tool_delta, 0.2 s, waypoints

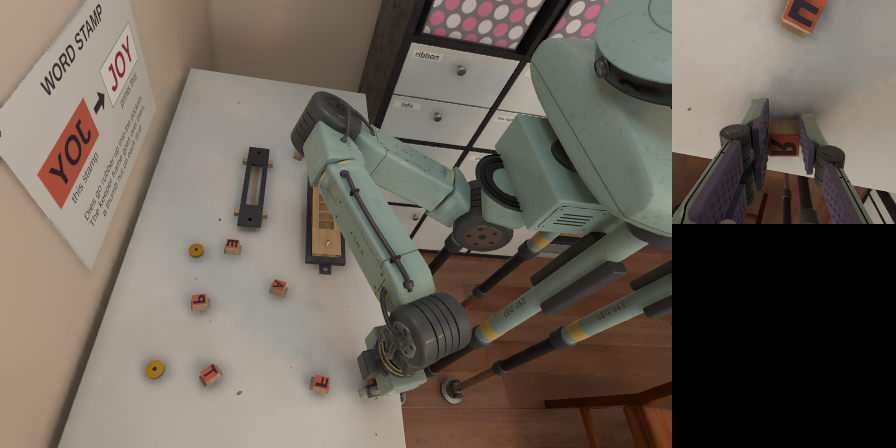R 176 628 145, -1 100 0, -25 0 97, 23. Base. Camera 658, 15 80 58, 98 -18 0

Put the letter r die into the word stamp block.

R500500492500500500489 B500500500
